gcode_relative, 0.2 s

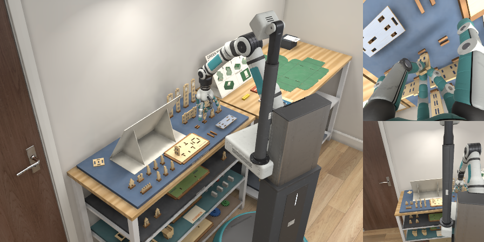R 559 56 109, 0 0 -100, 93 36 0, 1, tips 0 -9 145, 93 -30 143, 5 7 147, -6 7 146, -92 -30 144. Base. Camera -1073 1237 1461, 69 -43 -58, -54 -84 -1

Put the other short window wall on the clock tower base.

G91 G1 X-8.9 Y12.1 Z16.0 A0.3 B0.4 C7.2 S26.2
M100 (little) 1.4 0.8 0.8
